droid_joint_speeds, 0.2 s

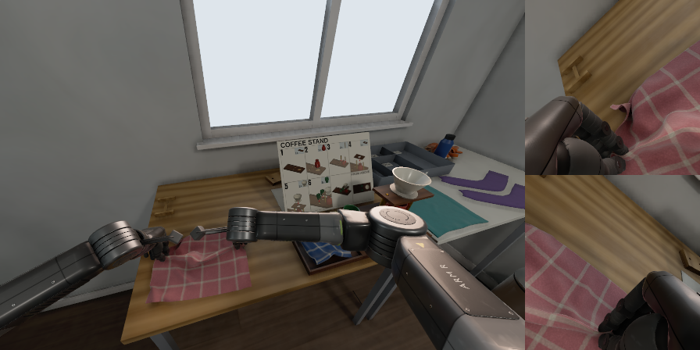R joints 80 19 -89 96 39 -79 79, 529 5 827, 0 0 -100, 100 5 0, 0, tips 15 38 125, 21 49 125, 4 48 125, -12 47 122, -28 49 109. L joints 59 51 -63 112 37 -76 60, 515 223 826, 0 0 -100, -100 -6 0, 0, tips 14 -41 124, 24 -49 125, 4 -50 127, -13 -47 121, -28 -49 109. Torso joints 243. Base. Camera 128 -12 1351, 82 -13 -55, -14 -99 1

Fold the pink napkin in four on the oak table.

[0.27, -0.08, 0.11, -0.19, 0.32, -0.02, -0.23, 1.00, 0.000, 0.000, 0.000, 0.000, 0.000, 0.000, 0.000, 0.000, 0.000, 0.000, 0.000, 0.000, 0.000, 0.000, 0.000, 0.26, -0.03, 0.14, -0.09, 0.29, -0.21, -0.16, 1.00, 0.000, 0.000, 0.000, 0.000, 0.000, 0.000, 0.000, 0.000, 0.000, 0.000, 0.000, 0.000, 0.000, 0.000, 0.000, 0.005, 0.000, 0.000, 0.00]
